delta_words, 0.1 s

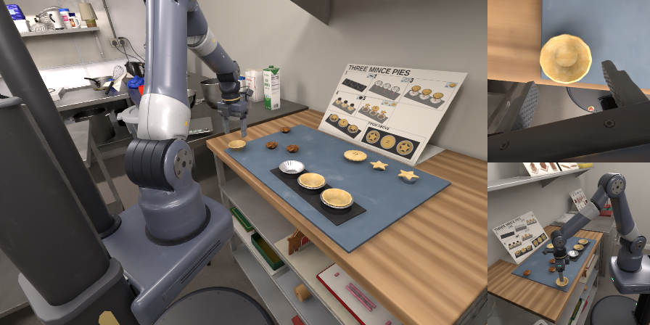R -66 348 858, 0 100 0, 80 0 -60, 76. Base. Camera 437, -5 49 87, 100 9 0

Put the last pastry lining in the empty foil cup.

R down 9 away 1 tipaway 0
